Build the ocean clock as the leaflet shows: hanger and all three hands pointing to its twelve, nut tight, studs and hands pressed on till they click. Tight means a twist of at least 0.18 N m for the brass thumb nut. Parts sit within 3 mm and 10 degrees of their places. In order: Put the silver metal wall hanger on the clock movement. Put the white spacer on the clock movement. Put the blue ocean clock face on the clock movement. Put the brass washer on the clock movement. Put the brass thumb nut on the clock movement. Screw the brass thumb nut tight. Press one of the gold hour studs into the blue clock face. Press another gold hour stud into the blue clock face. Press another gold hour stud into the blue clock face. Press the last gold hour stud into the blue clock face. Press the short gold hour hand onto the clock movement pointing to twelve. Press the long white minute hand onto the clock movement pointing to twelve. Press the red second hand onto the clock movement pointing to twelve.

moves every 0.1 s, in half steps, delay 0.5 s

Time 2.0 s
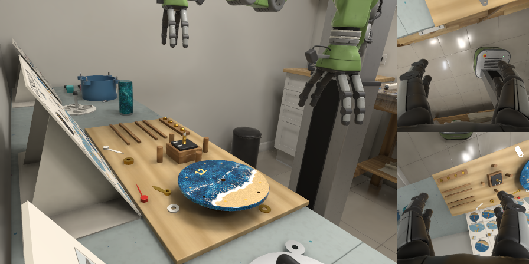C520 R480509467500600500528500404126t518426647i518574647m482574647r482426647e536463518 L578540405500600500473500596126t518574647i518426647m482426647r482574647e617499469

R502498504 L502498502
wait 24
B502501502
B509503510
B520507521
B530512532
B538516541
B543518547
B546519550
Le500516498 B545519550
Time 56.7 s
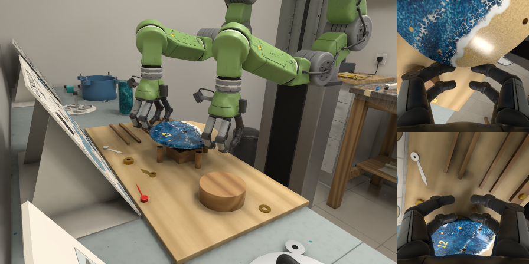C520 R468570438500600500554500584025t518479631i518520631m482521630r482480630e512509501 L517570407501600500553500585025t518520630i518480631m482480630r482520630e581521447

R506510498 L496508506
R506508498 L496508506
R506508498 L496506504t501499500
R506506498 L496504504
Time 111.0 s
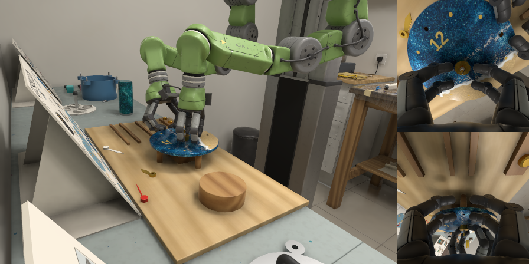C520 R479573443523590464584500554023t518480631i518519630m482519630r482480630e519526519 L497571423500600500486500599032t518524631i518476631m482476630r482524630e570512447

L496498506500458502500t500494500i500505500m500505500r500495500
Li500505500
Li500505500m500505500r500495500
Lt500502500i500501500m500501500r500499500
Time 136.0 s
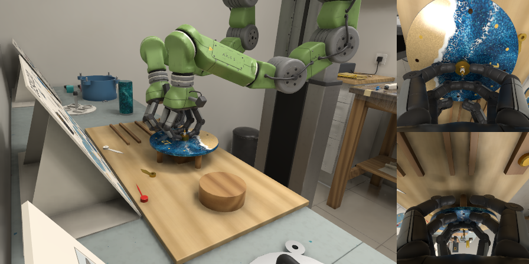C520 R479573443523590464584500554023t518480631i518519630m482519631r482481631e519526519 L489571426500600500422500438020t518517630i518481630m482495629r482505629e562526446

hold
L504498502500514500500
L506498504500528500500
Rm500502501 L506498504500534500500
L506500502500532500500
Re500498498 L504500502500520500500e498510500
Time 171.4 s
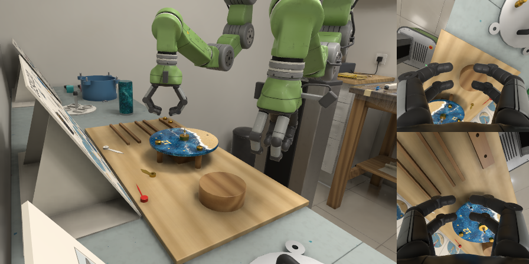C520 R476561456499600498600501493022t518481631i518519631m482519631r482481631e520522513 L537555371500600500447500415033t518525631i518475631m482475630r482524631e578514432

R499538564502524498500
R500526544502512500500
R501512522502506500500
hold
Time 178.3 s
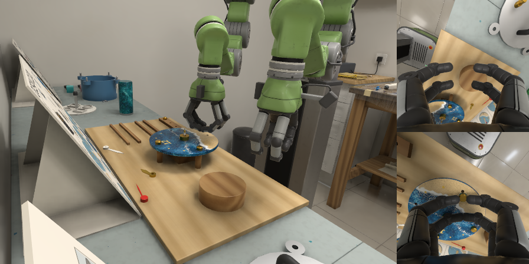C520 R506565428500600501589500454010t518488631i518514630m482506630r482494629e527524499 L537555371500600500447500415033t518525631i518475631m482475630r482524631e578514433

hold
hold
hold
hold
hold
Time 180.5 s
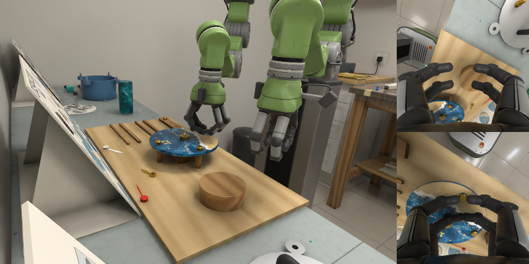C520 R507569429499600499589501454010t518488631i518514630m482506630r482494629e528526501 L537555371500600500447500415033t518525631i518475631m482475630r482524631e578514433

hold
hold
hold
R500500504t500508495i500489495m500490495r500509495
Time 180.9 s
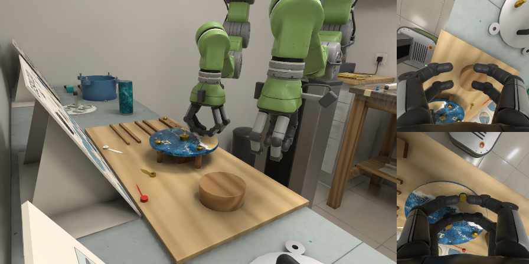C520 R507569429499600499589501454010t518488631i518514630m482506630r482494629e528527501 L537555371500600500447500415033t518525631i518475631m482475630r482524631e578514433

R500502504t500512492i500482490m500484490r500515490
R500504502t500514491i500480488m500482488r500518488
R500506502t500515490i500479487m500482487r500519487
R500508504
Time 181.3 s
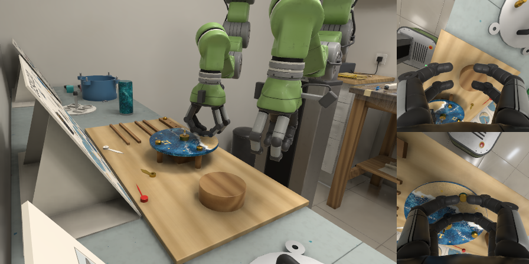C520 R507569429499600499589501454010t518488631i518514630m482506630r482494629e528527501 L537555371500600500447500415033t518525631i518475631m482475630r482524631e578514433

R500512504
R502516504
R502518504
hold
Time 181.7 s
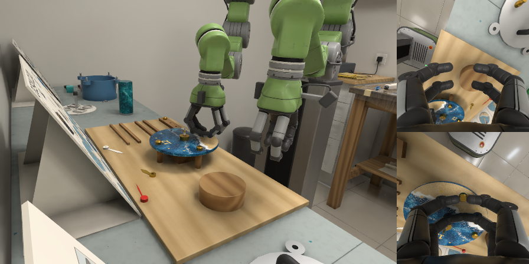C520 R507570428499600499589501454010t518488631i518514631m482505629r482495629e528527501 L537555371500600500447500415033t518525631i518475631m482475630r482524631e578514433

hold
R500510504
R500506504
R502502504
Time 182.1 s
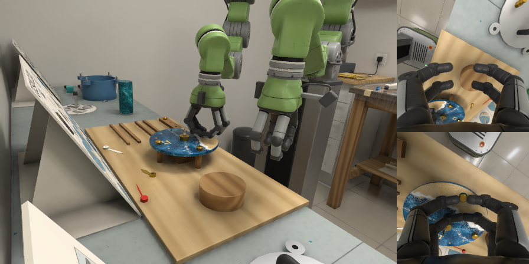C520 R507570429499600499589501454010t518488630i518514630m482505629r482495629e528527501 L537555371500600500447500415033t518525631i518475631m482475630r482524631e578514432

R502498504
hold
hold
Rt500511493i500483490m500486491r500514491
Rt500504498i500494497m500495497r500505497
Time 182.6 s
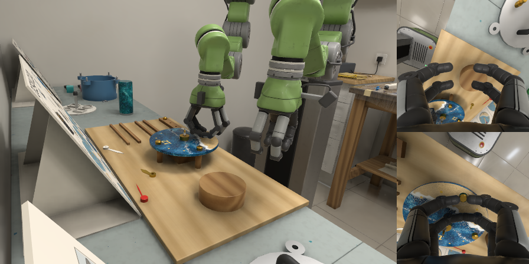C520 R507570429499600500589501454010t518488630i518514630m482505629r482495629e528527501 L537555371500600500447500415033t518525631i518475631m482475630r482524631e578514432

R500500502t500499500i500501500m500500501r500500501
R500500502t500498500m500501500r500499500
Rt500498500i500502500m500501500r500498500
Rt500497500i500503500m500502499r500498499
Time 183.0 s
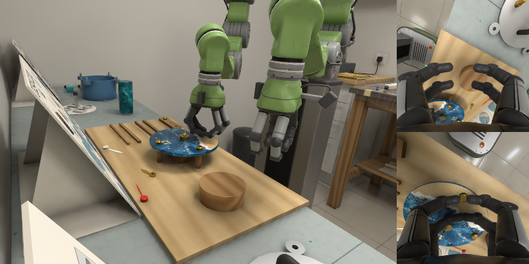C520 R507570429499600499589501454010t518488631i518514631m482505630r482495629e528527501 L537555371500600500447500415033t518525631i518475631m482475630r482524631e578514433

Rt500495499i500507500m500507499r500493499
Rt500494500i500507500m500511500r500490500
Rt500496500i500504500m500510501r500491501
Ri500499500m500507501r500494501
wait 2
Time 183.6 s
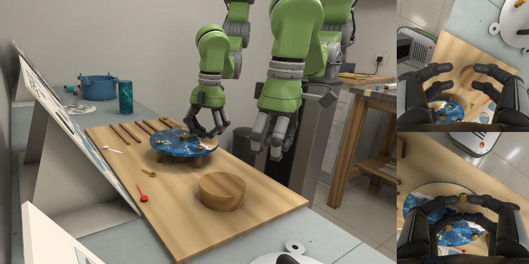C520 R507570429499600499589501454019t518483630i518519631m482510630r482489629e528527501 L537555371500600500447500415033t518525631i518475631m482475630r482524631e578514433

hold
hold
R493480514
R484464531500502500500
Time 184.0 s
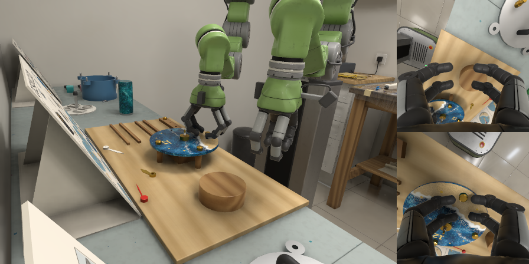C520 R507570429499600499589501454023t518481630i518520631m482519631r482482630e528527501 L537555371500600500447500415033t518525631i518475631m482475630r482524631e578514433

R469472560500504500500
R453486584500506500500
R447494595502508498500
R447500597502508498500
R445502597502508500500
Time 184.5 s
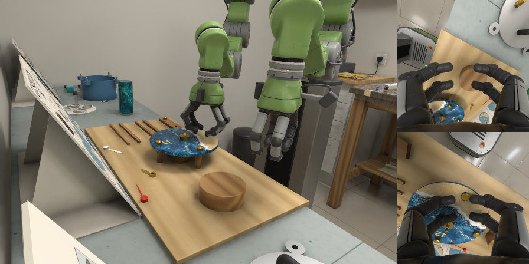C520 R505566431498600499589501454023t518481630i518519631m482519631r482481630e527526503 L537555371500600500447500415033t518525631i518475631m482475630r482524631e578514433

R445502597502506500500
R447504597502506500500
R447508597504508500500
R447516595504508500500
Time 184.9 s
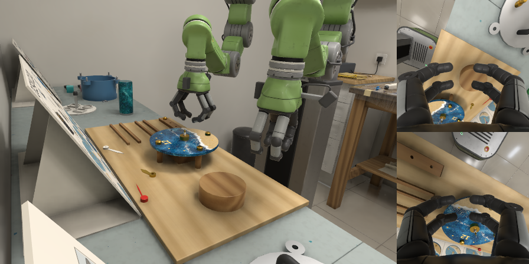C520 R494564450499600499586500449023t518481630i518519631m482519631r482481630e527527516 L537555371500600500447500415033t518525631i518475631m482475630r482524631e578514433

R447528593502508500500
R451534585502508500500
R458534576502506500500
R469528558502504500500
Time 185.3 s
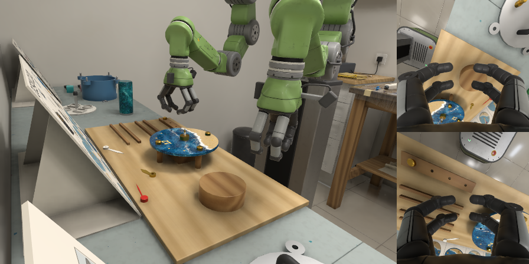C520 R482565471499600499583500445023t518481630i518519631m482519631r482481630e529528527 L537555371500600500447500415033t518525631i518475631m482475630r482524631e578514432

R480520541
R491510522
hold
hold
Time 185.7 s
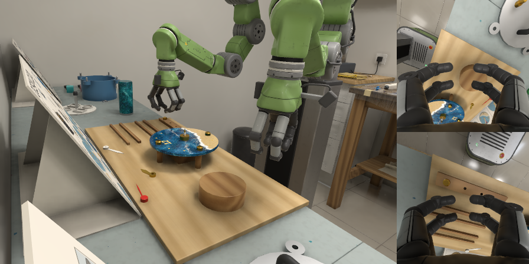C520 R470572490501600499580499440023t518481630i518519631m482519631r482481630e531531532 L537555371500600500447500415033t518525631i518475631m482475630r482524631e578514432

hold
hold
hold
hold
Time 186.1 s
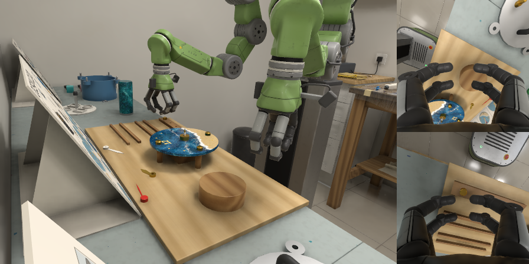C520 R468574494500600500580500440023t518481630i518519631m482519631r482481630e531531533 L537555371500600500447500415033t518525631i518475631m482475630r482524631e578514432

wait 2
R502514502
R504530502
R504530502498502502500
R502524502
hold
R502504502500500500500
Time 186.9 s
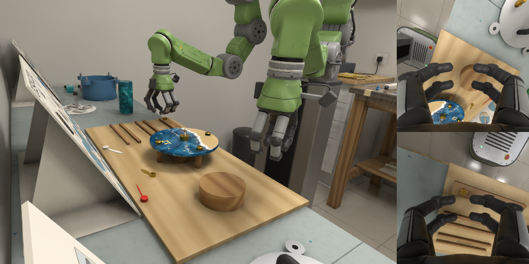C520 R468576494500600500580500440023t518481630i518519631m482519631r482481630e532532533 L537555371500600500447500415033t518525631i518475631m482475630r482524631e578514432

hold
Rt500506500i500495500m500495500r500505500
hold
R500498502i500495500m500495500
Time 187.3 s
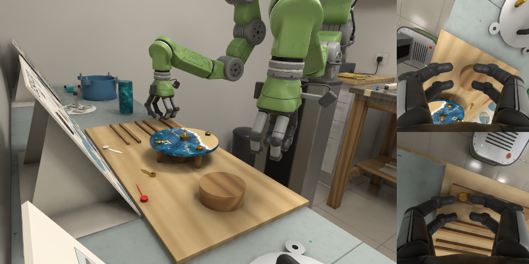C520 R468581494500600500579500439023t518481630i518519631m482519631r482481630e533534534 L537555371500600500447500415033t518525631i518475631m482475630r482524631e578514432

Rt500503500i500495500m500495500r500505500
Rt500502500i500495500m500495500r500505500
Rt500498500i500500499m500495500
Ri500500499m500495500r500505500
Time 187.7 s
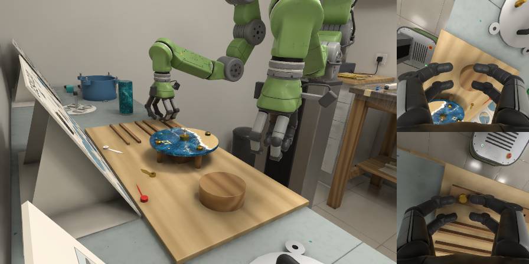C520 R468581494500600500579500439015t518485631i518516631m482516631r482484630e533534534 L537555371500600500447500415033t518525631i518475631m482475630r482524631e578514432

Rm500495500r500505500
Rm500495500r500505500
Rt500502499i500498499m500499499r500501499
Rt500504498i500495498m500496497r500503497
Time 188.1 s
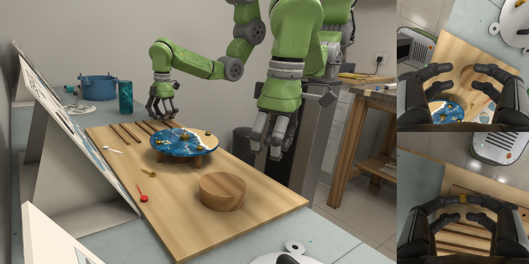C520 R468581494500600500579500439011t518486631i518514631m482510631r482490630e533534534 L537555371500600500447500415033t518525631i518475631m482475630r482524631e578514432

Rt500504498i500494497m500496496
Rt500504499i500494498m500495497r500504498
Rr500504498
Rt500504499i500493498m500495498r500505498
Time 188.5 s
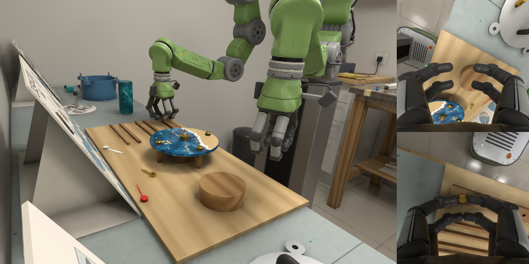C520 R468581494500600500579500439013t518485630i518514630m482507631r482493631e533534534 L537555371500600500447500415033t518525631i518475631m482475630r482524631e578514432

Ri500493497
Rt500504498m500495497
hold
hold
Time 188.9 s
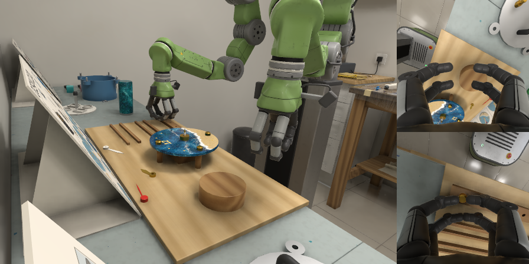C520 R468581494500600500579500439010t518487630i518513630m482506630r482494629e533534534 L537555371500600500447500415033t518525631i518475631m482475630r482524631e578514432

R502496502
R502492502
R500486500
R500482496
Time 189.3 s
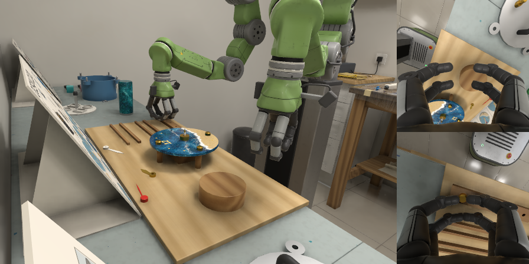C520 R468581494500600500579500439010t518487630i518513631m482506630r482494630e533534534 L537555371500600500447500415033t518525631i518475631m482475630r482524631e578514432

R505474484
R508466470
R511460447
R512456423
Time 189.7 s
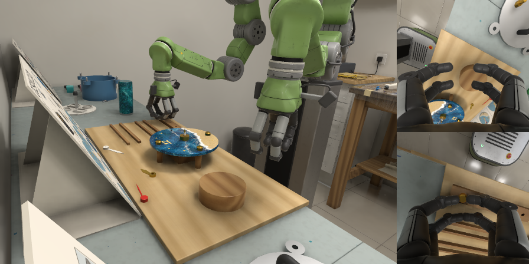C520 R468579494499600500579500439010t518487630i518513631m482506630r482494630e533534533 L537555371500600500447500415033t518525631i518475631m482475630r482524631e578514432

R515460407
R517468403e469474452 Le500502500
R517480401
R517490401
